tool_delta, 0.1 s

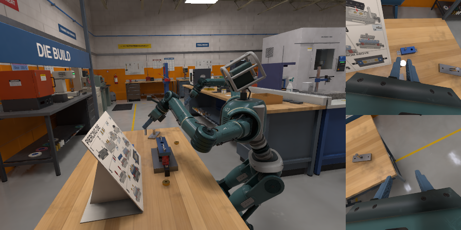R 97 260 1522, -63 77 6, 9 -1 100, 62. L -155 282 969, -69 71 15, 21 1 98, 16. Base. Camera 445, -1 23 97, 100 4 0

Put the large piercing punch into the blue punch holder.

R500500500 L474477453504499495484 B500500500
